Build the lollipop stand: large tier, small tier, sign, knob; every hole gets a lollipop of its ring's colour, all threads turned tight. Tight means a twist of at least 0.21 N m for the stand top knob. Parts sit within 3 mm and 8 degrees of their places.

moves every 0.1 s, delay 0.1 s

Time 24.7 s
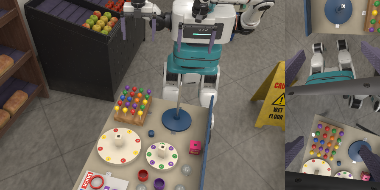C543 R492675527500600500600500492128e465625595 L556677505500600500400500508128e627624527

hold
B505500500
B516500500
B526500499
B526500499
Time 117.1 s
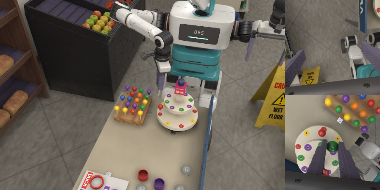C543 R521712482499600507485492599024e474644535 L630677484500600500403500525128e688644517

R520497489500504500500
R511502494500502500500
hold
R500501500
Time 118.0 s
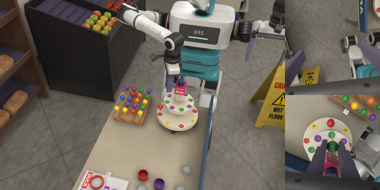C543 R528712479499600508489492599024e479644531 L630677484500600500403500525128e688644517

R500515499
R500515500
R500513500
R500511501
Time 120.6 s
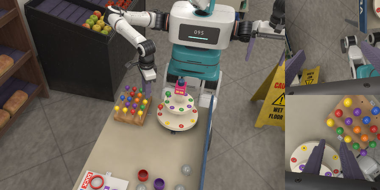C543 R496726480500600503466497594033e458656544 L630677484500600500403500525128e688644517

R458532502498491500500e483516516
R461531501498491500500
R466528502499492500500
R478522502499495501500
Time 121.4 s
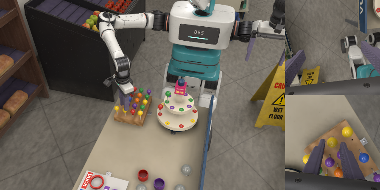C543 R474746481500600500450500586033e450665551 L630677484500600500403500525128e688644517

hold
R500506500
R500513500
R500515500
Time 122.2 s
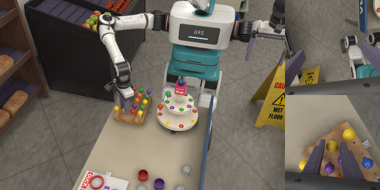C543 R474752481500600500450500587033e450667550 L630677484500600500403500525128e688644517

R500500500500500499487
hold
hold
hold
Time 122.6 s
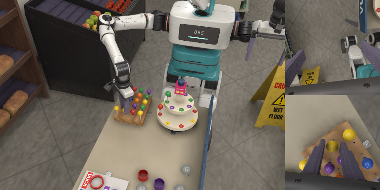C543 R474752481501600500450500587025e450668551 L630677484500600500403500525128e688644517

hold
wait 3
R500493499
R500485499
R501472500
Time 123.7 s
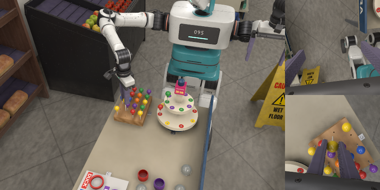C543 R476733481500600500449500586024e451661552 L630677484500600500403500525128e688644517

R539481491501492501500
R545494488502492501500
R547503486502491501500
R547507484501491501500
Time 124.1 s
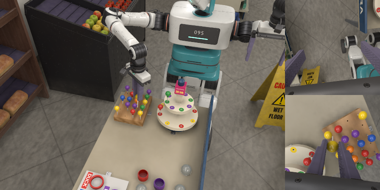C543 R497726476497600503437496578024e462655540 L630677484500600500403500525128e688644517

R547507483501491501500
R546507482501490501500
R545508481501491501500
R542508482501492500500e536503475
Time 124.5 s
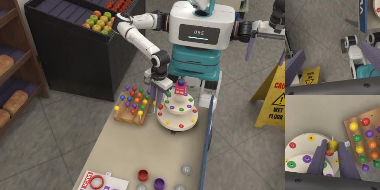C543 R517729468495600505427493568024e477656526 L630677484500600500403500525128e688644517

R536508484500492500500
R524507489500495500500
R512507494500498500500
R504505497
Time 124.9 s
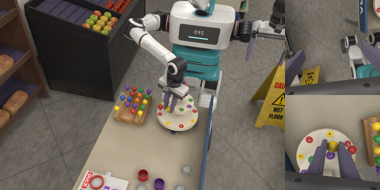C543 R529733463494600505422492562024e488658520 L630677484500600500403500525128e688644517

hold
hold
hold
R500505500500499499500
R501511500500500498500
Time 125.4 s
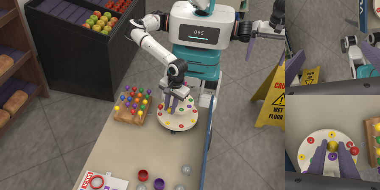C543 R529733463494600505422493562024e488659519 L630677484500600500403500525128e688644517

R500515500
R500516500
R500513500
R500511500
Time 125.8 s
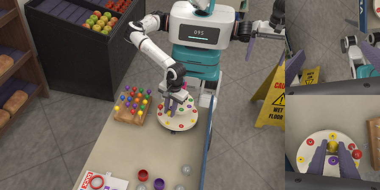C543 R529740463496600505422494562024e487662519 L630677484500600500403500525128e688644517

R499508500
R500505500500499500510
R500502500500500500509
R500500500500500500500
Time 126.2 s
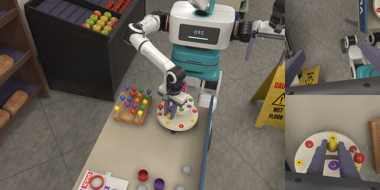C543 R529743463496600505421494561024e487663518 L630677484500600500403500525128e688644517

R500500500
hold
hold
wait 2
R500493500
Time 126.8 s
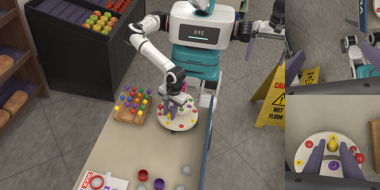C543 R529743463496600505421494562033e487663519 L630677484500600500403500525128e688644517

R500484500
R499471500
R496463501500498500500
R485470503500491499500
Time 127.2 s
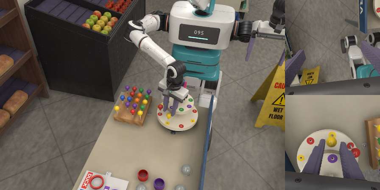C543 R528731463496600505421494561033e487658520 L630677484500600500403500525128e688644517

R473484505500484499500
R462499508500477498500
R456510512500472498500
R453516516500471498500
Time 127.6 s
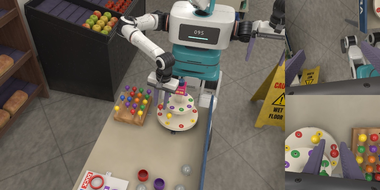C543 R513729467497600503405496531033e474658528 L630677484500600500403500525128e688644517

R454516520500471498500
R457515524500471499500e466508530
R459515526500471499500e469506533
R461515529500471499500e470510536
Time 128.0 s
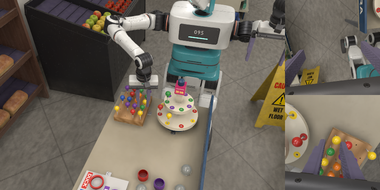C543 R495736475498600502400499492033e461662537 L630677484500600500403500525128e688644517

R463514532500471499500e472514537
R468513530500474499500e477511536
R475513526500478499500
R486513517500486500500
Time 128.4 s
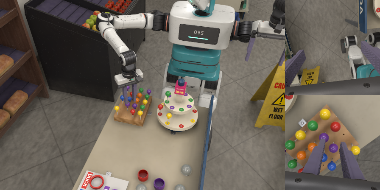C543 R478742489500600500414500449033e447668557 L630677484500600500403500525128e688645517

R494512507
R499507502500499500500
R500502500
hold
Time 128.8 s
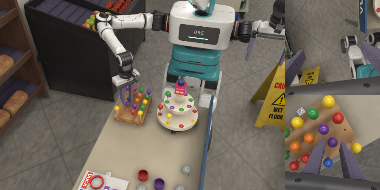C543 R477746491500600500416500445033e446670559 L630677484500600500403500525128e688645517

hold
R500507500
R500514500
R500516500
R500513499
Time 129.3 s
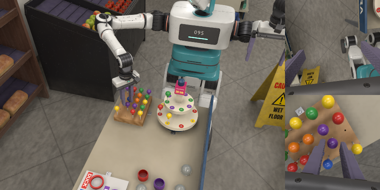C543 R477750491500600500416500445033e446671559 L630677484500600500403500525128e688645517

R500507500
R500502500
hold
R500500500500500500487
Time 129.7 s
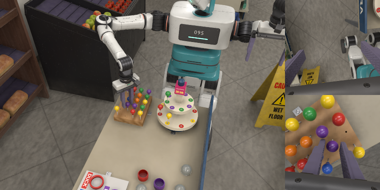C543 R477752491500600500416500445033e446672558 L630677484500600500403500525128e688645517

hold
hold
hold
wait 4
R500493499
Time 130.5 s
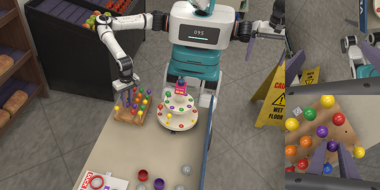C543 R477752491500600500416500445025e446672558 L630677484500600500403500525128e688645517

R500483499
R500469500
R501458498500501500500
R507454490501507501500e508480490
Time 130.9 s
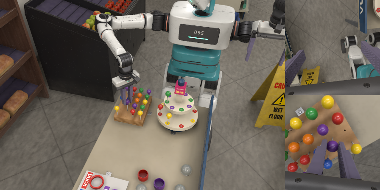C543 R477742491500600499416500445025e446668559 L630677484500600500403500525128e688645517

R515457482501514501500e515476478
R526465476501521501500
R535474474501526501500
R542479476501528502500
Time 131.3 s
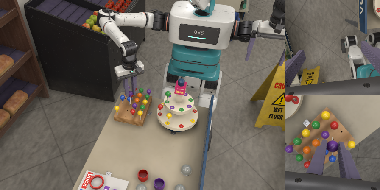C543 R486725482499600501405499468025e455659547 L630677484500600500403500525128e688644517

R546482480500528502500
R548483484500528502500
R548483487500529502500e535482475
R549485488499530502500e537482478
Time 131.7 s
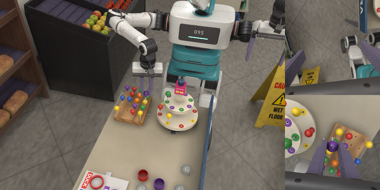C543 R506717474497600504401496511025e470651534 L630677484500600500403500525128e688644517

R549487489499529502500
R547490491499527502500
R542494493499525502500
R528499495500517501500
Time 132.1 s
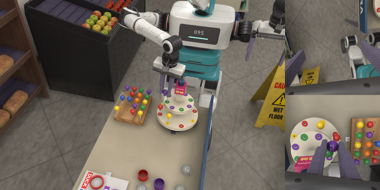C543 R528711470494600505415493552025e487646525 L630677484500600500403500525128e688644517

R514503497500509500500
R505504499
hold
hold
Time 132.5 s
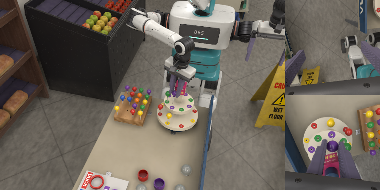C543 R534712469494600505422492562025e490647524 L630677484500600500403500525128e688644517

hold
R500505500498500501500
R501511500
R500514500498500501500
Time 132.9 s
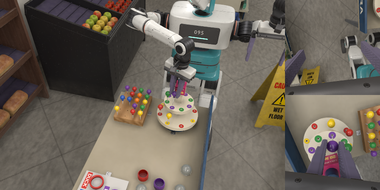C543 R534714469494600504422493562025e490647524 L630677484500600500403500525128e688644517

R499516500
R499514500500500500500
R500511500
R500507500
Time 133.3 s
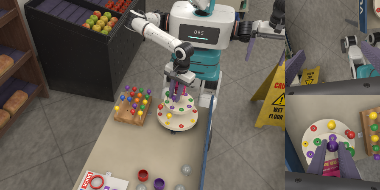C543 R534721469493600503422493562025e488649523 L630677484500600500403500525128e688644517

R500504500500500500510
R500502500500500500506
hold
hold
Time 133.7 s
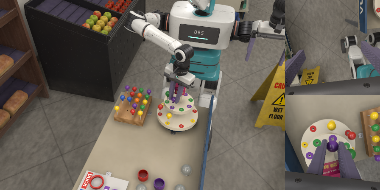C543 R534722469493600503422493562025e488650523 L630677484500600500403500525128e688644517

hold
hold
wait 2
R500493500
R500484500
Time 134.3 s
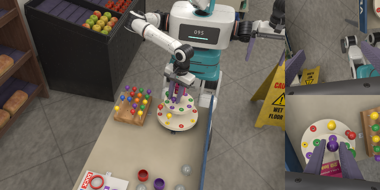C543 R534721469493600503422493562031e488649523 L630677484500600500403500525128e688644517

R499472500500499500500
R497464500500498500503
R488473499500491499500
R477488498501484499500
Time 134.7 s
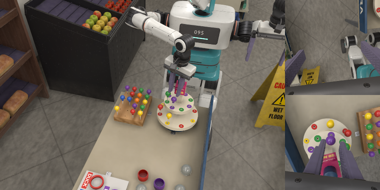C543 R532708469493600502418494557031e488645526 L630677484500600500403500525128e688644517

R466508500502477498500
R460523503501472498500
R459530506501470498500e464516515
R461532508501470498500
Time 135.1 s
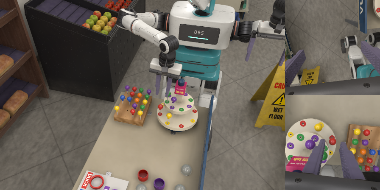C543 R517714470495600502404495526034e478649529 L630677484500600500403500525128e688644517

R462534510500471498500
R462535512500472498500
R462534512500472499500
R463533512500472499500
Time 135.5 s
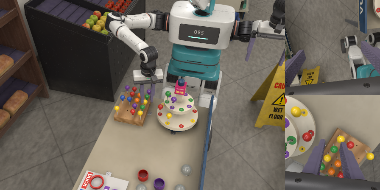C543 R498731475498600500403498476034e460660539 L630677484500600500403500525128e688644517

R465532511500473499500
R469529508500477499500
R480523505500485499500
R491516502
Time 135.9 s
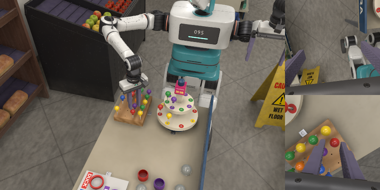C543 R485744478500600500416500446034e453668546 L630677484500600500403500525128e688644517

R498508500500498500500
hold
hold
hold
R501500500
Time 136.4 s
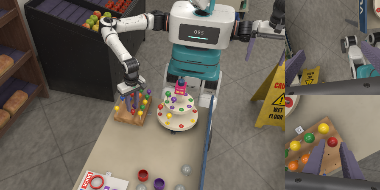C543 R484746478500600500417500444034e452669546 L630677484500600500403500525128e688644517

R501504500
R500510500
R500514500
R500515500
